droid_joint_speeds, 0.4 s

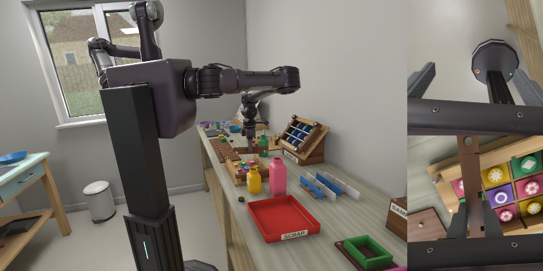R joints 83 56 -102 101 -73 -7 26, 453 -273 122, 0 1 -100, -95 -31 0, 19. L joints -27 138 40 111 -75 40 144, 443 256 406, 0 0 -100, 0 -100 0, 110. Torso joints 865. Base. Camera -612 -507 552, 86 42 -30, 40 -91 -10

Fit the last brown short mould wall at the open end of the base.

[-0.03, -0.49, -0.06, -0.32, 0.06, 0.04, -0.33, 0.92, -0.01, -0.01, 0.00, 0.02, 0.01, -0.02, 0.02, 0.00, 0.008, 0.000, 0.000, 0.000]
